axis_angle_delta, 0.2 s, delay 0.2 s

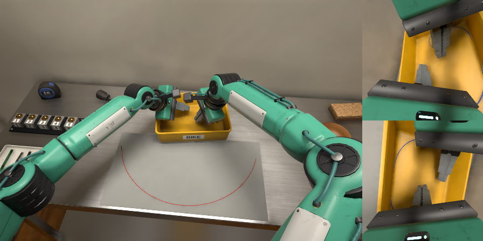R 746 -318 879, 23 31 -92, 91 27 32, 3. L 795 -276 887, 32 -69 -65, -81 16 -56, 0. Camera 180 -231 1553, 64 -3 -77, -6 -100 -1

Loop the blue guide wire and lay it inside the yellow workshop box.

right position: 0.0 0.0 0.0; rotation: 0.56 0.49 -0.66 0.1; gripper: 0.0
left position: 0.1 -0.2 0.2; rotation: 0.43 -0.68 -0.59 3.2; gripper: 1.5
